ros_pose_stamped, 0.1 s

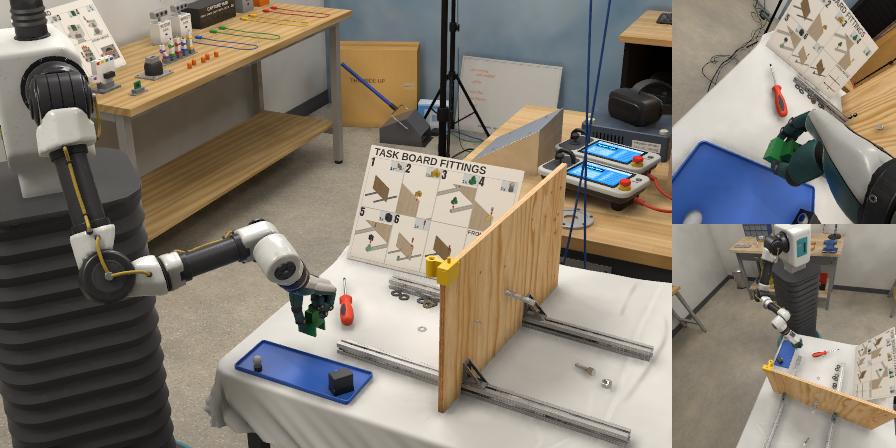R 419 -326 834, 0 -1 -100, 84 54 0, 28, tips 16 26 124, 24 69 125, 6 69 125, -10 42 56, -22 41 51. Base. Camera -103 -1890 1853, 32 84 -44, 93 -37 -3
pose: {position: {x: 0.4189, y: -0.3262, z: 0.8335}, orientation: {x: 0.479, y: 0.878, z: -0.004, w: 0.004}}
gripper: {position: 0.0278}
thumb: {thumb_x: 0.0155, thumb_y: 0.0262, thumb_z: 0.1242}
index: {index_x: 0.0245, index_y: 0.0689, index_z: 0.1253}
middle: {middle_x: 0.0063, middle_y: 0.0691, middle_z: 0.1251}
ring: {ring_x: -0.0103, ring_y: 0.0420, ring_z: 0.0562}
little: {little_x: -0.0218, little_y: 0.0415, little_z: 0.0511}
base: {forward: 0.0000, left: 0.0000, turn_left: 0.000}

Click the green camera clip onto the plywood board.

pose: {position: {x: 0.4623, y: -0.3387, z: 0.8319}, orientation: {x: 0.460, y: 0.888, z: 0.001, w: -0.005}}
gripper: {position: 0.0129}
thumb: {thumb_x: 0.0204, thumb_y: 0.0669, thumb_z: 0.1051}
index: {index_x: 0.0213, index_y: 0.0462, index_z: 0.1173}
middle: {middle_x: 0.0053, middle_y: 0.0483, middle_z: 0.1158}
ring: {ring_x: -0.0105, ring_y: 0.0422, ring_z: 0.0560}
little: {little_x: -0.0213, little_y: 0.0415, little_z: 0.0510}
base: {forward: -0.0001, left: -0.0001, turn_left: 0.000}
